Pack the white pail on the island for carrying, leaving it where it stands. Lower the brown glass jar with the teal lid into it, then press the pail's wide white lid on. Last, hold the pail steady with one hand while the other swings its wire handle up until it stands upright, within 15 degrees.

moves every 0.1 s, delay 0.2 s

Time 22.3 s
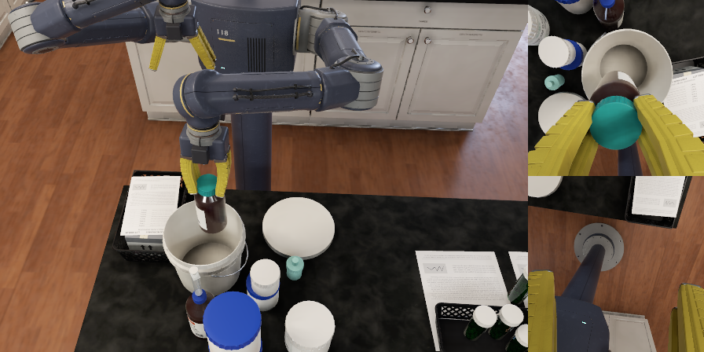C550 R449693498500600500400500501110e369666497 L465715421498599487401500514037e545674458

hold
hold
hold
L500505501
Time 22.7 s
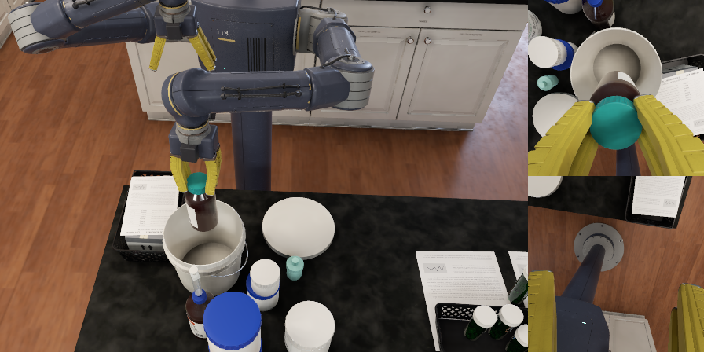C550 R449693498500600500400500501110e369666497 L463715421498599486401500515037e543674458

L500515500
L500531500
L501542500
L501550501e507537490
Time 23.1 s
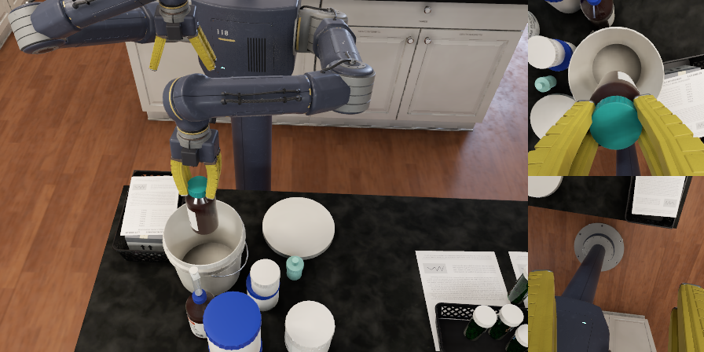C550 R449693498500600500400500501110e369666498 L463720421498599486401500515037e544676458

L500552500
L500554501
L500551501
L500545500
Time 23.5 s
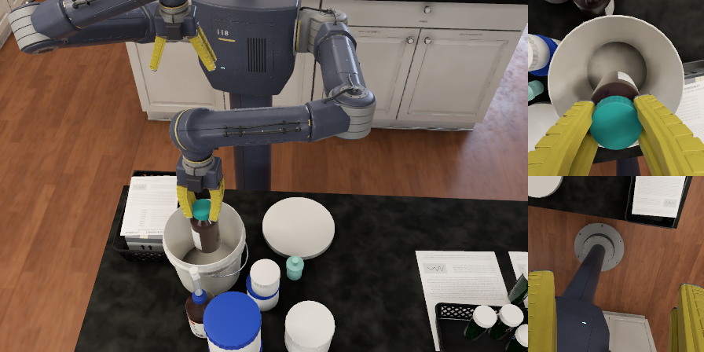C550 R449693498500600500400500501110e369666497 L463745421498599486401500515037e547694453

L500537500
L500526501
L500515501e501515499
L500507500e501510499
